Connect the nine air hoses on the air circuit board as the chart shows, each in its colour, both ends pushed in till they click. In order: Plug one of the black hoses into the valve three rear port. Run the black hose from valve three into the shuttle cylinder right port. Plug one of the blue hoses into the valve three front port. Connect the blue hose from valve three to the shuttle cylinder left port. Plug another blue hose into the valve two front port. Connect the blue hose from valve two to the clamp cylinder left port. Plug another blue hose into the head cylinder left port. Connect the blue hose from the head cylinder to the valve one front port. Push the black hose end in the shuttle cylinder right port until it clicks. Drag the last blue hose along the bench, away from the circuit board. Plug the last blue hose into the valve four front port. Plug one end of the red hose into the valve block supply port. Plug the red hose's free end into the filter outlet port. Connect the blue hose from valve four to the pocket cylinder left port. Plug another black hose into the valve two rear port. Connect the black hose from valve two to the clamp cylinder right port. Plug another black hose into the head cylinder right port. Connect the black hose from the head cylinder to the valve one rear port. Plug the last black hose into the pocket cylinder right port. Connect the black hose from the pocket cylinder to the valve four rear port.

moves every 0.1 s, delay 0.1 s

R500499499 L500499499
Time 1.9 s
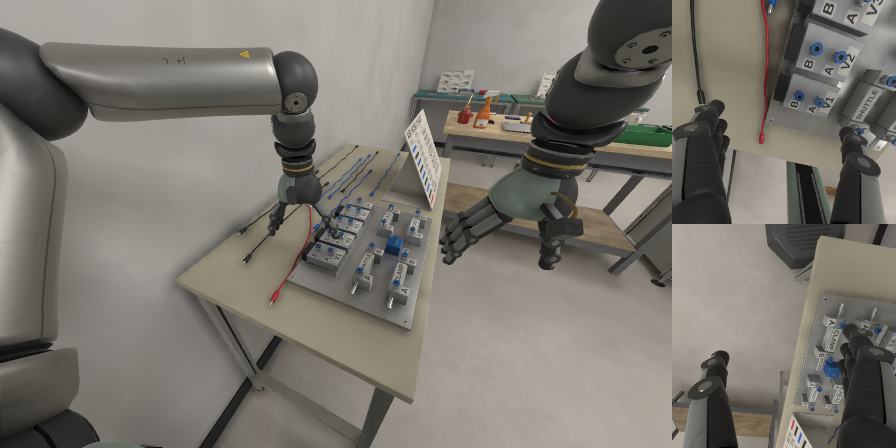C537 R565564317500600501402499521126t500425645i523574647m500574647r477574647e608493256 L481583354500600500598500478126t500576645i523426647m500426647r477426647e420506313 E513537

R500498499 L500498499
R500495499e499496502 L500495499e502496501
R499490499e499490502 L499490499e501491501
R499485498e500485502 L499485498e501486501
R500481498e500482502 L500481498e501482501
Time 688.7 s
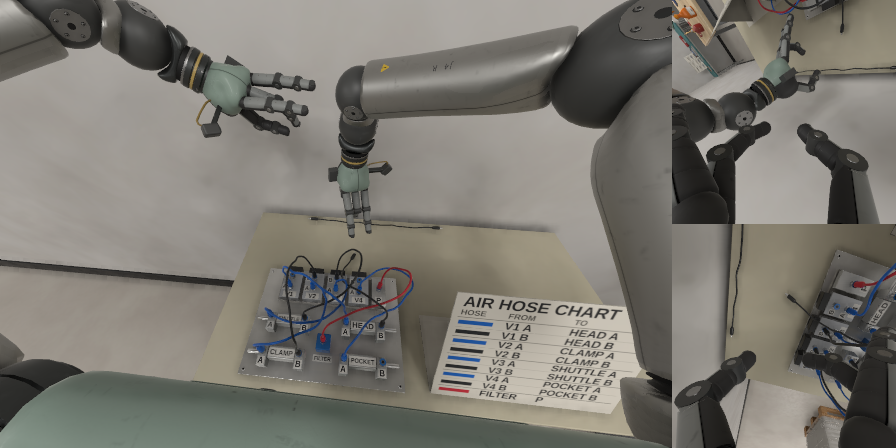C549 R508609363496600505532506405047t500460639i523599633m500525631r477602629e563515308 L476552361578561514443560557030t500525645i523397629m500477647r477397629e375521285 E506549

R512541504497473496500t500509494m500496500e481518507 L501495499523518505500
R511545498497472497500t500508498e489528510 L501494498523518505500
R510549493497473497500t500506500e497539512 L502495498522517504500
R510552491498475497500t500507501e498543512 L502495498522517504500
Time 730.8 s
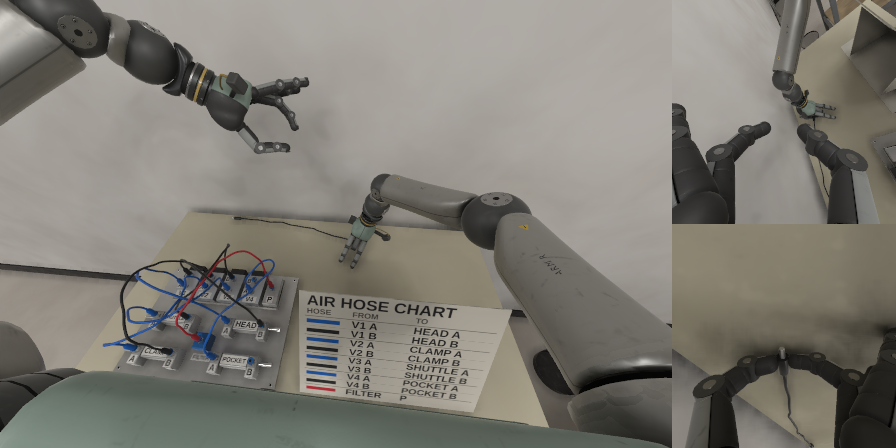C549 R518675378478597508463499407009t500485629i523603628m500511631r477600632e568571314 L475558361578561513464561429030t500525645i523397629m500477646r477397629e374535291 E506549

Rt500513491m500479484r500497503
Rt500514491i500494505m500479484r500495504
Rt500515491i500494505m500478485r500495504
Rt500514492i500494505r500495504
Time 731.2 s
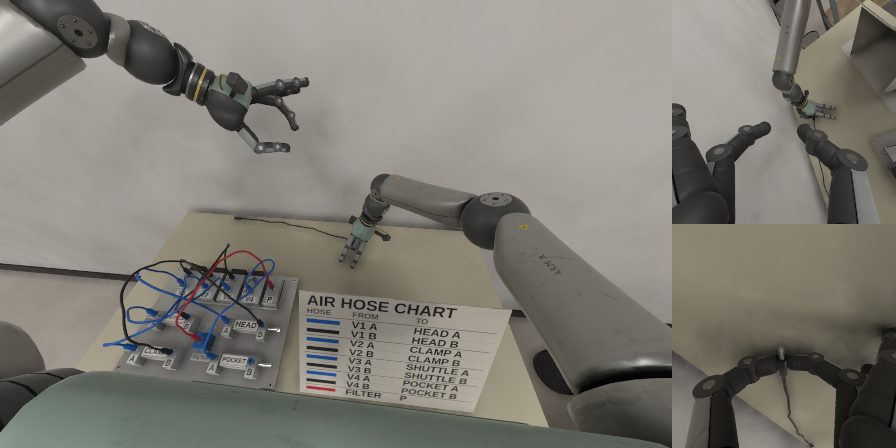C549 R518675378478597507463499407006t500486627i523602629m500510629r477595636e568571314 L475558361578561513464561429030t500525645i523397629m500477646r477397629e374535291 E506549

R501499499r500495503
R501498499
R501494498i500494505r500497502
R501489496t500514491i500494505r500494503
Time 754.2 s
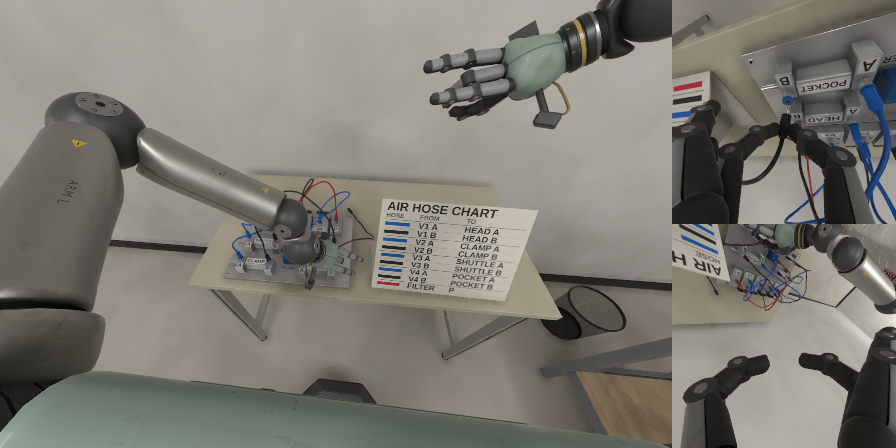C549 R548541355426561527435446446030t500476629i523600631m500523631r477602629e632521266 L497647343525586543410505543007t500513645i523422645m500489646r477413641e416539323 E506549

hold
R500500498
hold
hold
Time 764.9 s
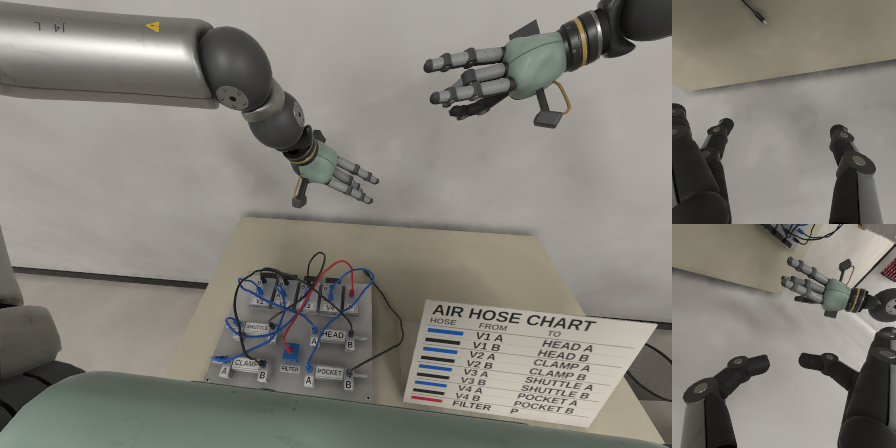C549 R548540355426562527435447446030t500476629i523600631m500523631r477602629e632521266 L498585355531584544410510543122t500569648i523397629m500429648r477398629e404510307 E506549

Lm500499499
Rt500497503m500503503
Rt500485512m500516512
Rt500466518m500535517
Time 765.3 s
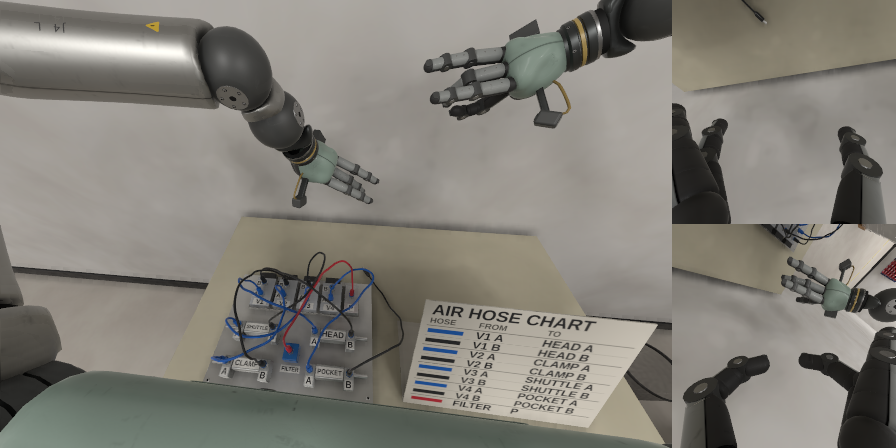C549 R548540355426562527435447446031t500475630i523600631m500523631r477602629e632521266 L498585355531584544410510543126t500575645i523397629m500426647r477398629e404510307 E506549

Rt500455513m500545512
Rt500462505m500532505
Rt500477499m500520499
Rt500489498
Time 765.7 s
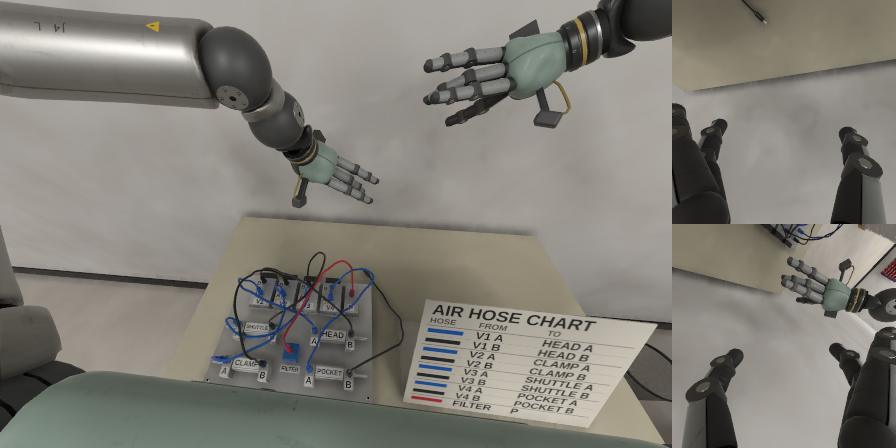C549 R548540355426562527435447446113t500436647i523600631m500566648r477602629e632521266 L498585355531584544410510543126t500575645i523397629m500426646r477398629e404510307 E506549

Rt500495499
Rt500500499i500502498m500499500 Lt500499500m500501500
R499499498502498499500t500504500m500495500 L500501500500502501500t500495500m500505500
R500499497505496498500t500508500m500492500 L502504502500505504500t500492500m500508500
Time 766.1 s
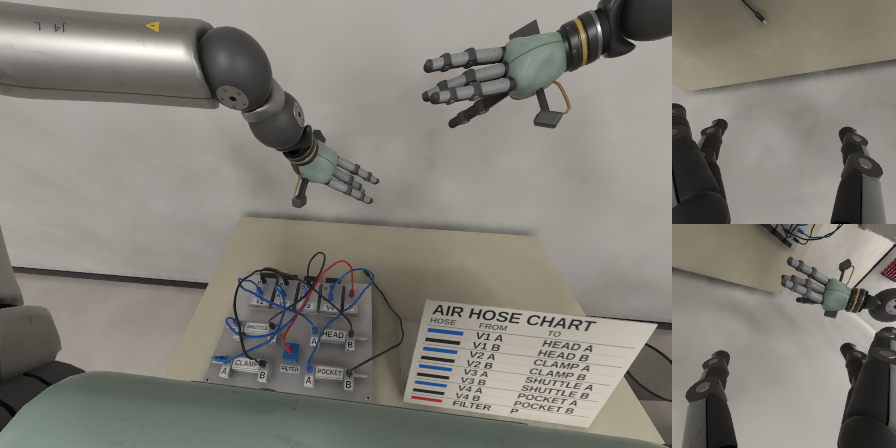C549 R548540355426562527435447445126t500426645i523600631m500573647r477602629e632521266 L498585355531584544410510543126t500575645i523397629m500427647r477398629e404510307 E506549

R501499494509492497500t500509500m500490500 L505510505501511508500t500490500m500510500
R503500492514488495500t500511500m500489500 L509515509501517511500t500489500m500510500
R504500491518485493500t500509500m500489500 L511519511501521513500t500491500m500511500
R504499490520483492500t500507500m500489500 L512521511501523515500t500493500m500511500
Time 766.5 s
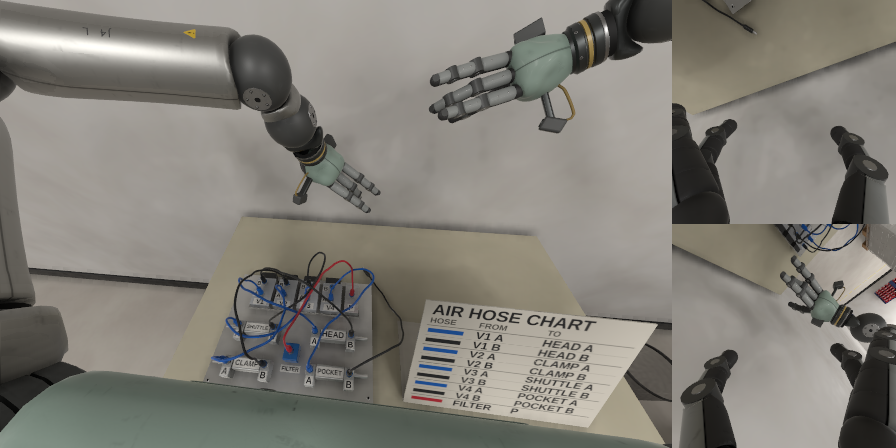C549 R550541352426562527442461429106t500437645i523600632m500561647r477602629e633521265 L501590358528588539420499560107t500564645i523397629m500439647r477398629e409510310 E506549

R503498489521482492500t500506500m500489500 L512521510501524515500t500494500m500511500e532500512
R503499489521482492500t500506499m500489500 L511521509501525514500t500494500m500511500e532500510
R503499489521483493500t500507499m500489500 L511520506500525513500t500493500m500512497e530502509
R503499489521483493500t500507499m500489500 L510520502500524512500t500492499m500512492e529504508
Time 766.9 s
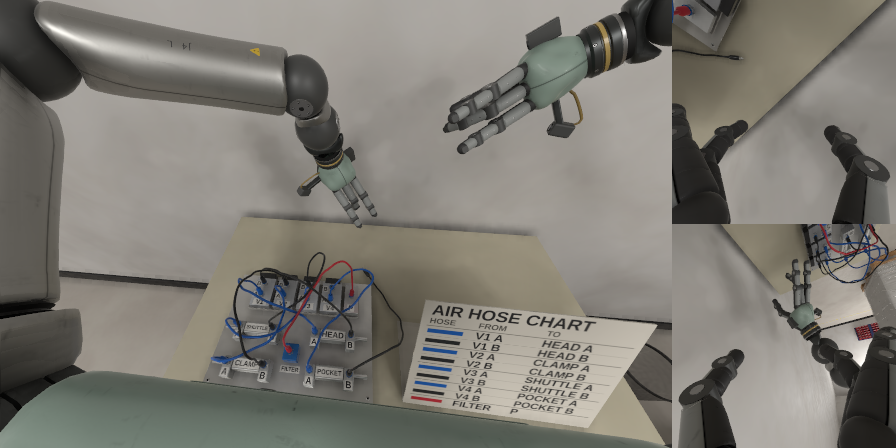C549 R551541348426562527461494408086t500444645i523600632m500548647r477602629e635521261 L506600363521593530449484585087t500557645i523397629m500452647r477398629e422511315 E506549

R503499489521482492500t500508500m500488500 L510520499500524511500t500492499m500512488e528504506
R503499489521482492500t500509500m500488500 L510521497499525511500t500491499m500510487e529504505
R503499489521482492500t500509500m500488500 L509520497499525510500t500491496m500510491
R503499489521482492500t500509500m500488500 L509520496499525510500t500491493m500510495
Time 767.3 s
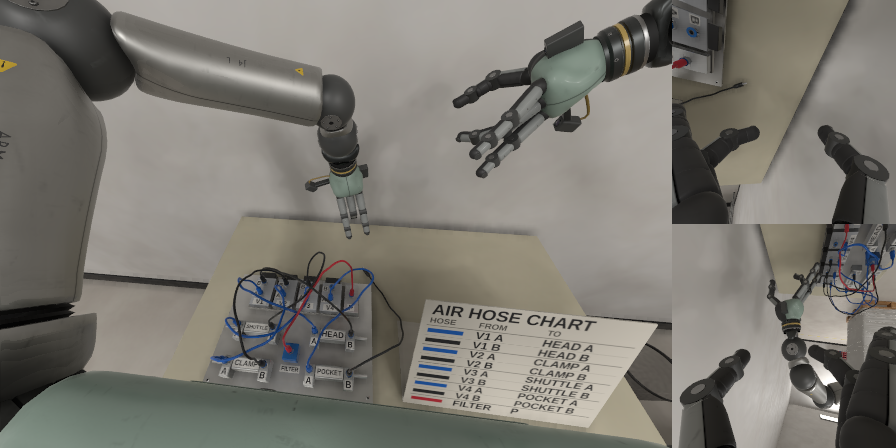C549 R553540344426561528487527405065t500452645i523600632m500534647r477602629e637522256 L510610362514596522487479597063t500548645i523397629m500467634r477398629e434512317 E506549

R502499489521482492500t500509500m500495500 L509520495499526509500t500491490m500510498
R503499490521483492500t500509500m500494500e502498491 L510520495499526509500t500490487m500506499
R503499490521483492500t500511500m500496500 L509520495498526508500t500490490m500505500
R503498489521482492500t500512500 L509521495498526508500t500491494m500503500
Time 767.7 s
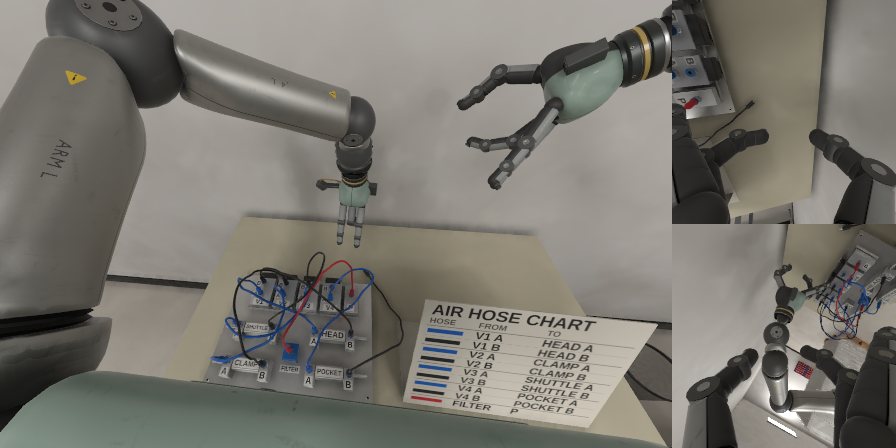C549 R555540340426561528516556419047t500462645i523600632m500526647r477602629e638523252 L515619361508598516528483594041t500535633i523397629m500477631r477398629e445514319 E506549

R503499489521482492500t500512500 L510521494498527507500t500492498
R503499489521482492500t500504499m500492498r500499501 L510520493497527506500t500494500
R503499489521482492500t500501500m500499500r500501500 L509520492497527506500t500494500
R503499489521482492500t500502500m500501500 L508521489497527506500t500497500m500502499e522518502
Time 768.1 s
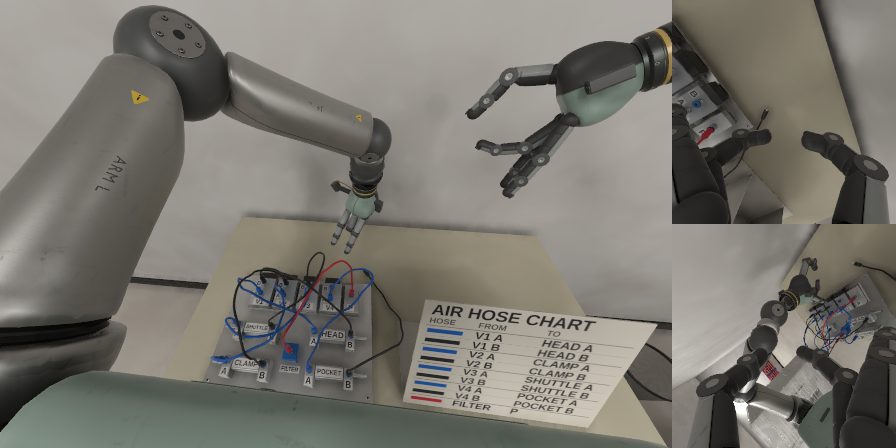C549 R557540336426561527542574448031t500472645i523600632m500520646r477602629e640524248 L519628358503600509565491576030t500527629i523397629m500479631r477398629e457518319 E506549

R502499490521482492500t500504499m500498499r500499500 L508521485497526505500t500501500m500501500e516522504
R502499490522482492500t500511497i500500499m500487495r500496503 L508521483497527505500t500498500m500500501e516520502
R503500489522482492500t500502500i500503497m500502500r500501499 L507520481497528504500t500498499i500501501m500503499e516523503
R503499489521482492500t500501501 L508521479496528504500t500499500i500499500m500499500e514525503
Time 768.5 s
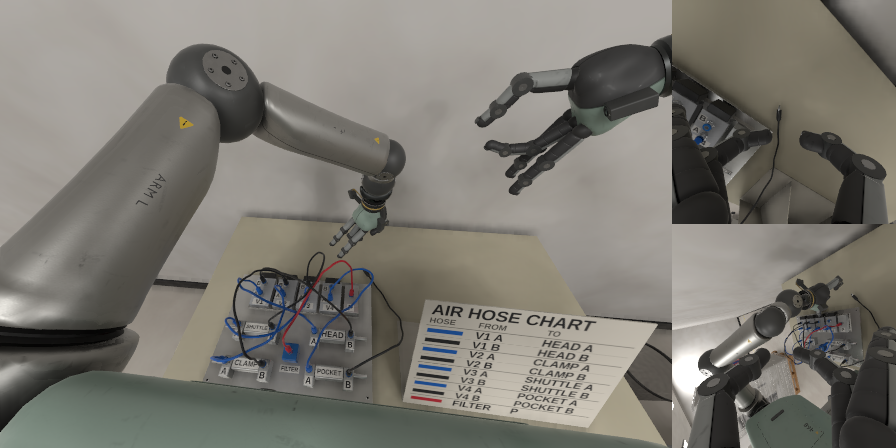C549 R559540332426561528560579487021t500477644i523598633m500515644r477598633e641525244 L523638352498600504590500544027t500525629i523397629m500480631r477398629e465525320 E506549

R503499490520483492500i500504496m500509503r500507494 L507522480496525503500t500498500e514524502
R502499491518485493500r500504496 L506524482497522503500t500498500e514526501
R501499492514488495500i500504496 L504526486498517502500e510530502
R500499494510492496500i500506494 L502528491498511501500e507530502
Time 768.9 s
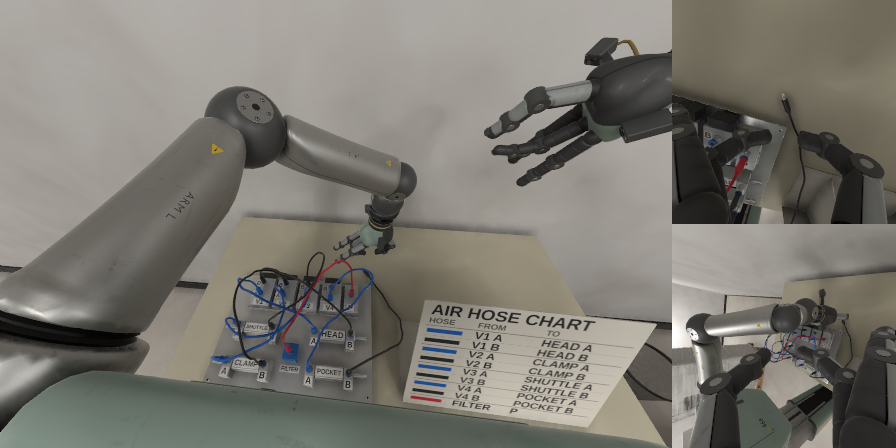C549 R561541328426561527567570524029t500476645i523598633m500523647r477602629e642527241 L527648344494600500599506509026t500523629i523398629m500480630r477398629e469535321 E506549

R500499497505496498500 L499524496499505500500e503525502
L498517498500502500500e502519501
R498499499i500504496 L498508499e502511500
hold
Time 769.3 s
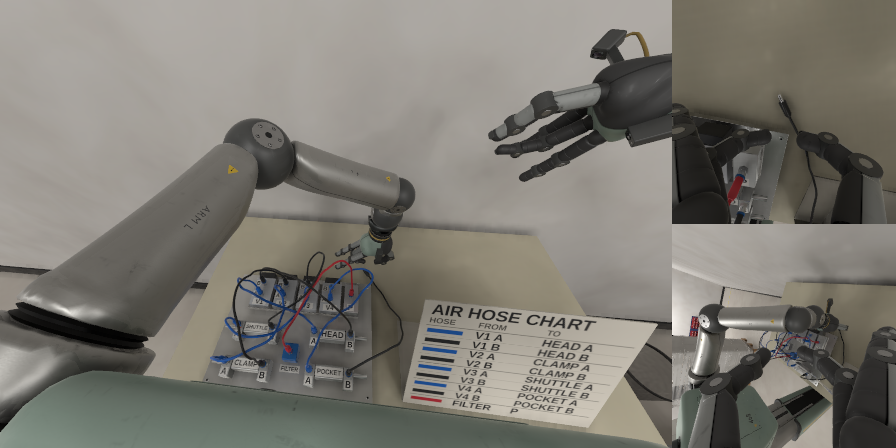C549 R562540328426561527567567532030t500476645i523599632m500523647r477603629e642528240 L527657343493600499600507501025t500522629i523398630m500479630r477398629e471545322 E506549

hold
hold
hold
Ri500504496
L499499500
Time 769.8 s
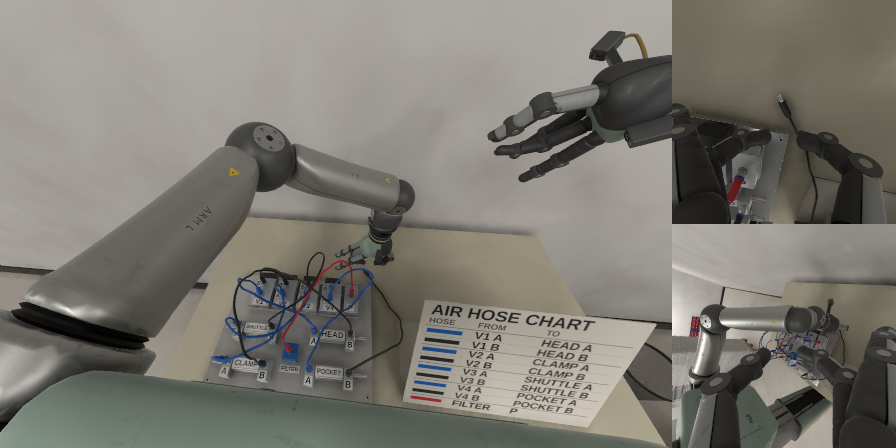C549 R562541328426561527567567532030t500476645i523598633m500523647r477603629e642528240 L527658343493600500600507501025t500522629i523398630m500479630r477398629e471546322 E506549

L499498500
R499499499
Ri500504496
hold
hold
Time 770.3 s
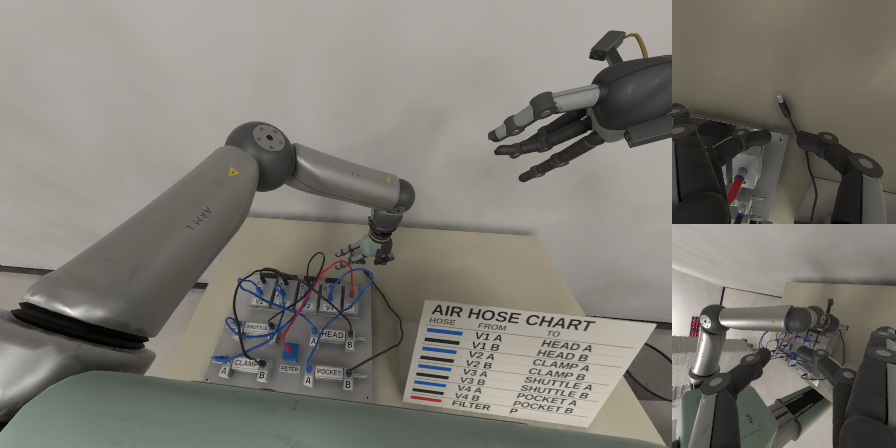C549 R562541328426561527567567532030t500476645i523598633m500523647r477603629e642528240 L527657343493600500600507501025t500522629i523398630m500479630r477398629e471546322 E506549

L498504500
Ri500504496 L498511500500501500500
L497519500500503500500e503519499
L496523501500504500500e502525500
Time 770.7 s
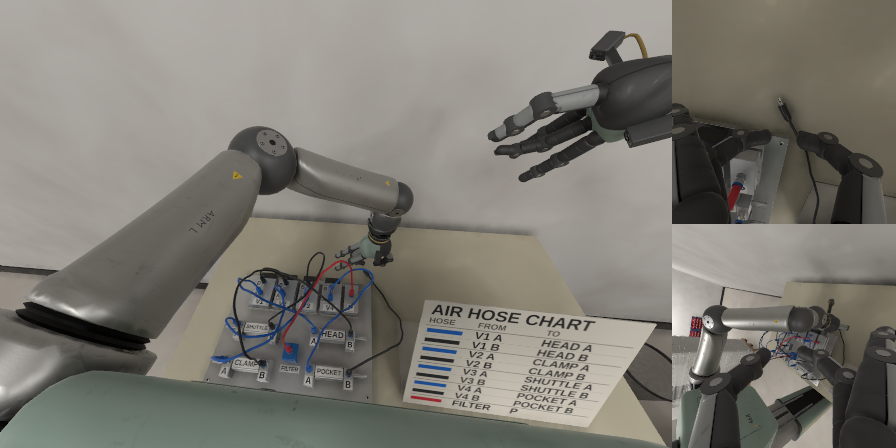C549 R562541328426561527567567532030t500476645i523598633m500523647r477603629e642528240 L527661343493600500600507500025t500522629i523398630m500479630r477398629e471548322 E506549

L496523501500503500500e502523498
R498499499i500504496 L497520500
L498517499501501500500
L499514499
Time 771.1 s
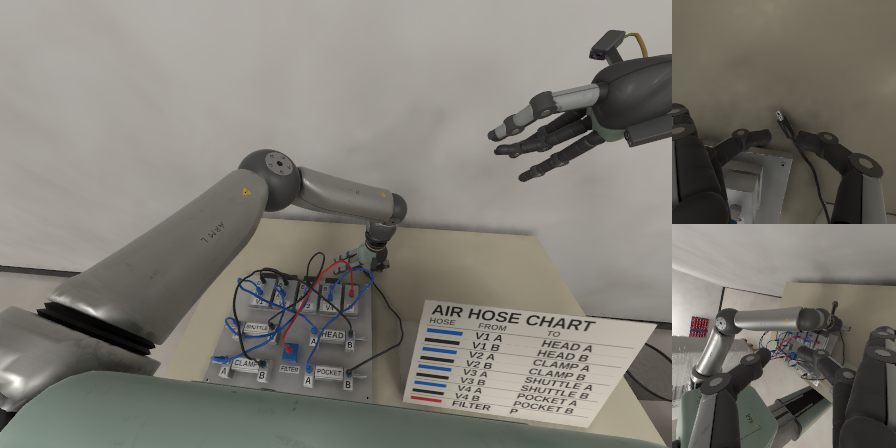C549 R562541328426561527567567532030t500476645i523597634m500523647r477603629e642528240 L526671344493600500600507497025t500522629i523398630m500479630r477398629e472557322 E506549

L499510499
L498506499t500498500i500499499m500502500
Ri500504496 L498503499t500495500m500505500
Le499506499
